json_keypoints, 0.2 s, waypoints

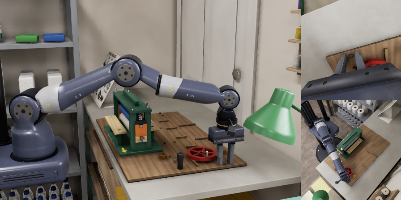R 682 -245 904, 0 0 -100, -100 1 0, 26. Base. Camera 111 -1284 1415, 28 93 -25, 96 -29 -1
{"arm": {"points": [682.5, -245.4, 1024.0, 705.4, -245.5, 904.0, 659.0, -245.2, 904.1]}, "base": [0.0, 0.0, 0.000]}

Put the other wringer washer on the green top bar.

{"arm": {"points": [681.4, -245.5, 1023.3, 698.2, -245.5, 903.3, 665.9, -245.3, 903.2]}, "base": [0.0, -0.1, 0.000]}
